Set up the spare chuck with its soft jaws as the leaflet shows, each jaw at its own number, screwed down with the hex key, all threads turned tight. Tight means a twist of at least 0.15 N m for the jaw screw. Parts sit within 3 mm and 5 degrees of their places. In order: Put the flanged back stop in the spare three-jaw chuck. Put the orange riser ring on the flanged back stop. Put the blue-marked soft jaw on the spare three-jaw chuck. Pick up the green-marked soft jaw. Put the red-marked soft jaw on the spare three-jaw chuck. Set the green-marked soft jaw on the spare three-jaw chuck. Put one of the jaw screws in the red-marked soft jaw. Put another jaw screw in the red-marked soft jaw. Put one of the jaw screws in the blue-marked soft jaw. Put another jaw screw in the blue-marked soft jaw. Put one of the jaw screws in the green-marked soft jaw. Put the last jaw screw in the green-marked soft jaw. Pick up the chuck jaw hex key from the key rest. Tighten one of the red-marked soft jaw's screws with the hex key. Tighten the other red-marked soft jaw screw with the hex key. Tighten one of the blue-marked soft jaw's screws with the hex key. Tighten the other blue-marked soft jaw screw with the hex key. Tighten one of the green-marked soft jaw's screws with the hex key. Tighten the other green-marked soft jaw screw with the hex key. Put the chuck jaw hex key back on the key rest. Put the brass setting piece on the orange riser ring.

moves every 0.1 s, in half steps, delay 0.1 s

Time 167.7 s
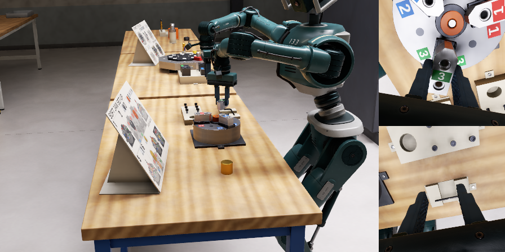C518 R518617794500600500489500599042e570558849 L531634734500600499408500540028e543562663

hold
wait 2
L500500500
L499504501
L499510501
L500510500
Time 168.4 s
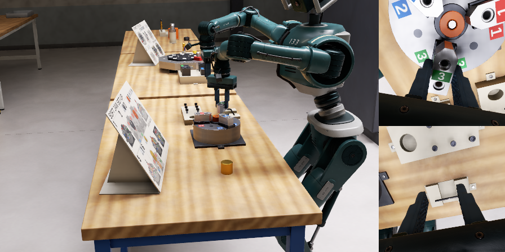C518 R518617794500600500489500599042e570558849 L530635734500600499409500540028e543562663

L500510500
L500510500500498500500
L499510501
L499508501
L500508500
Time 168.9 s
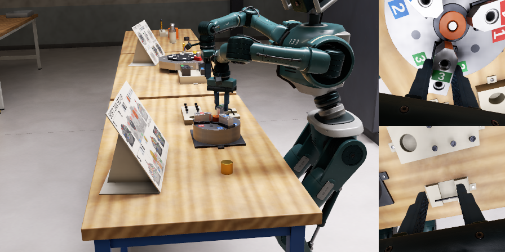C518 R518617794500600500489500599042e570558849 L530639734500600499408500540028e542564663

L500510500
L500510500
L500510500
L500508500
L500500500
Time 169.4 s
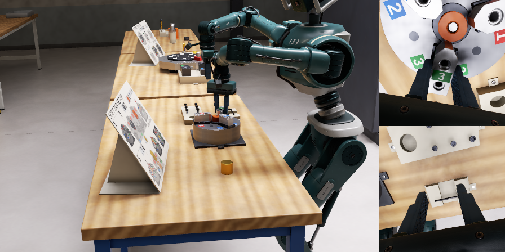C518 R518617794500600500489500599042e570558849 L530641734500600499408500540028e542565663

hold
hold
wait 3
L500500500500500500514
hold
hold
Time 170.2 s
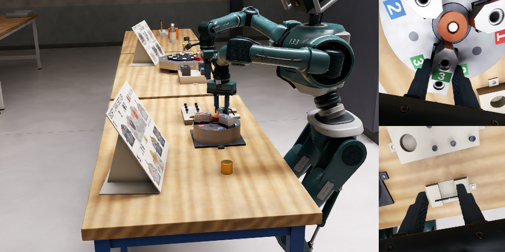C518 R518617794500600500489500599042e570558849 L530641734500600499408500540039e542565663

hold
hold
hold
R478546494500514500490 L501462496
R456592489500528500500e454522477 L501426484
R449610488500534500500e445532471 L500432446
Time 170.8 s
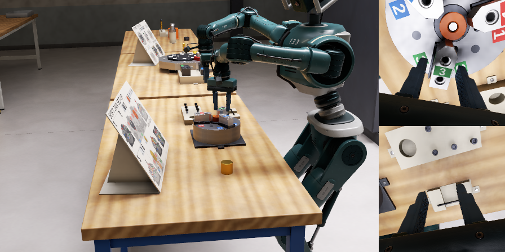C518 R513627792501600500500500600032e565560846 L530633732500600499408500540042e543561661

R454606488501532501500 L501458407
R473588491501520501500 L503474384
R487566496 L504482377e543486390
R497536500 L504486377497500500500
R500512500 L504486377
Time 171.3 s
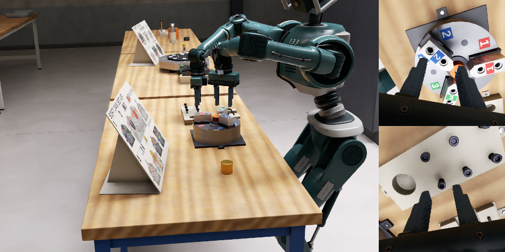C518 R507648791501600500515500599032e556566841 L531625703500600499408500540042e553556633

L503486375
L503486375
L504486377e583506416
L504486377
L503486375497500500500
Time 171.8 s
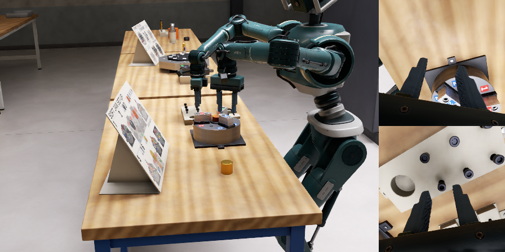C518 R507648791500600500515500599032e556566841 L533621669500600500408500540042e575559608

L503486372
L503486375
L503486384
L501492428
L499498475
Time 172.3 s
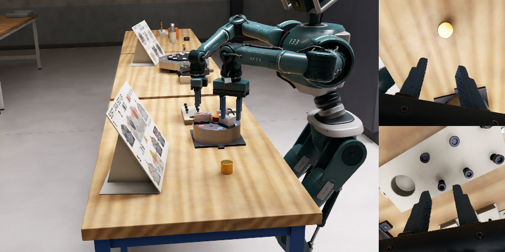C518 R507648791500600500515500599032e556566841 L534617639500600500408500540042e594565596

hold
hold
R499520501500500500492
R497538503
R499534501e496520499
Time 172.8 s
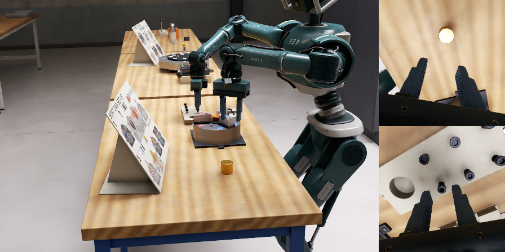C518 R506653791501600500515500599024e555568840 L534617639500600499408501540042e594565596

R499516499e500520503 Le503490500
R500504500
hold
hold
hold
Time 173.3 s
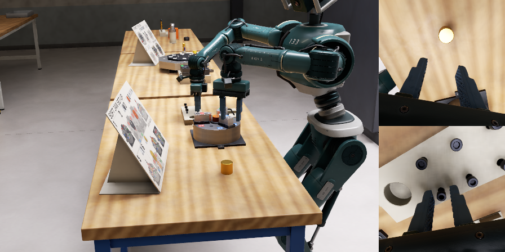C518 R506654791500600500515500599024e555570841 L534617640500600499408501540042e594564596

R500500500500500500476
hold
hold
hold
hold
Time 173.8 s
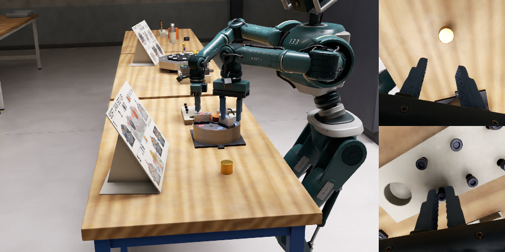C518 R506654791500600500515500599012e555570841 L534617640500600499408501540042e594564596

hold
R500462500
R500424494
R500414470
R500426443
R500442414500500500500e463468458
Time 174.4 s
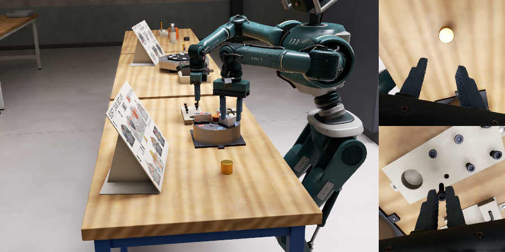C518 R506638785500600500515500599012e555565840 L534617640500600499408501540042e594564596

R501458392e449466437
R500464384e446470426
R500464381e448474420
R500466381e452478416
R500466381e458478410
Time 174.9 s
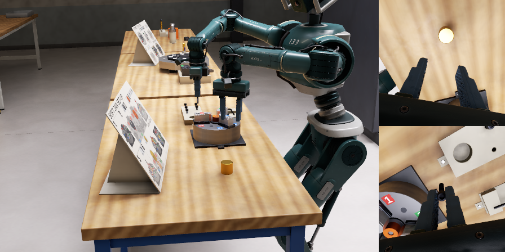C518 R507627754500600500515500599012e541557819 L534617640500600499408501540042e594564596

R502466382e465480405
R500466384e472482404
R501472387
R501484395
R501516433
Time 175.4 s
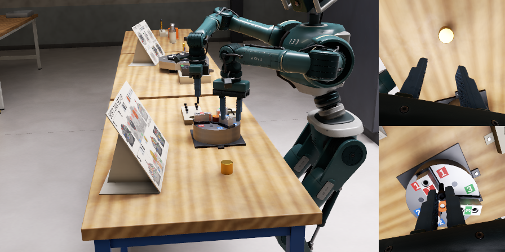C518 R507620720501600500515500599012e533553792 L534617639500600499408501540042e594564596

R500540473
R498534496
hold
hold
hold
hold
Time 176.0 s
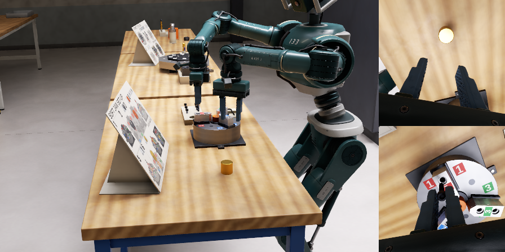C518 R507625719500600500515500599012e532556789 L534617640500600499408501540042e594564596

R499502501
R497504503
R496508504
R497510503
R499510501
R500510500
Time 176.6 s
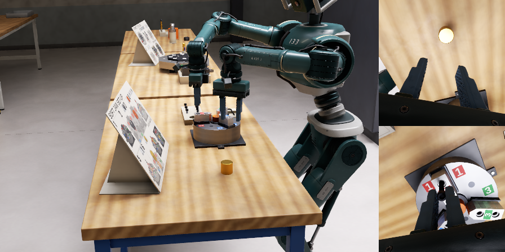C518 R507627720500600500515500599012e532557789 L534617640500600499408501540042e594564596

R500510500
R500510500
R500510500
R501510499
R501510499
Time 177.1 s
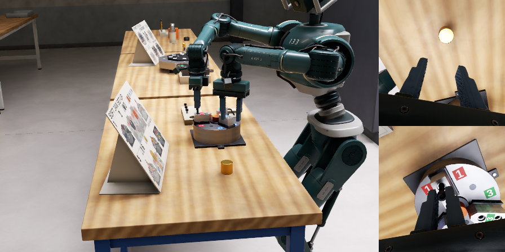C518 R507630719500600500515500599012e531559789 L534617640500600499408501540042e594564596

R500510500
R500510500
R500510500
R500510500
R500512500
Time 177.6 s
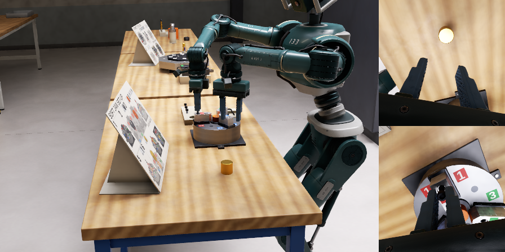C518 R507633719500600500515500599012e531560789 L534617640500600499408501540042e594564596

R501512501
R501510501
R500508500
R500510500
R500508500
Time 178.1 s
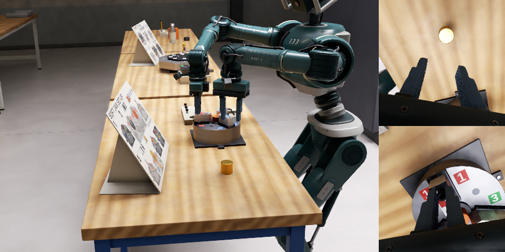C518 R507635719500600500515500599012e531561789 L534617639500600499408501540042e594564596

R500504500
hold
hold
R500502500500500500512
hold
hold
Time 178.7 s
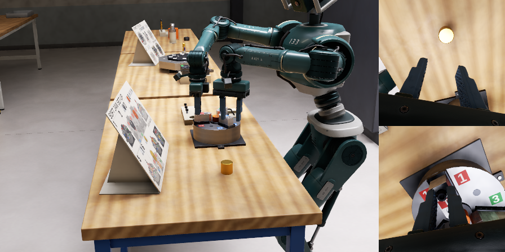C518 R507636719500600499515500599024e531562788 L534617640500600499408501540042e594564596

R501502501
hold
hold
R498470514500500500508
R494444533
R488462570
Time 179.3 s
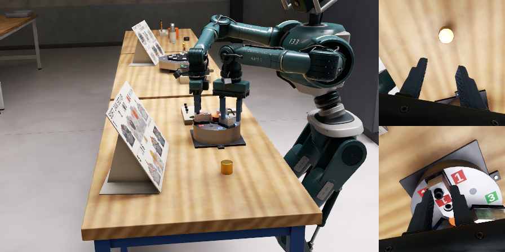C518 R506629725500600499515501599032e532559792 L534617639500600499408501540042e594564596

R482502603
R478522618e524504592
R480526620
R481524618
R480524617
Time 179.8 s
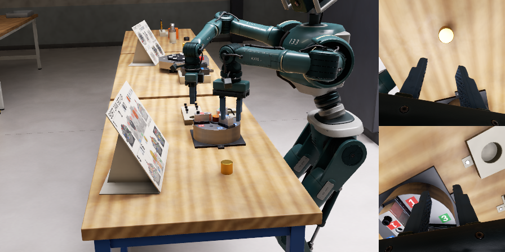C518 R500634757500600499515501599032e539560817 L534617639500600499408501540042e594564596

R478524618
R478524618
R480526617
R481532610501500499500e533514544
R488542573e518518525
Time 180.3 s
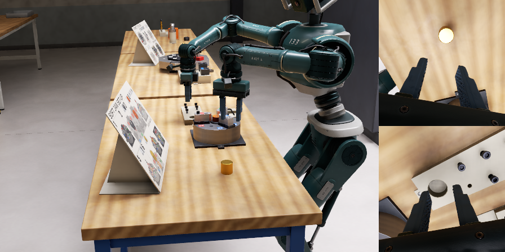C518 R495642787500600499515501599032e549566834 L534617640500600499408501540042e594564596

R496546531e503522508
R500532508e499514501
R499512501e499502499
hold
hold
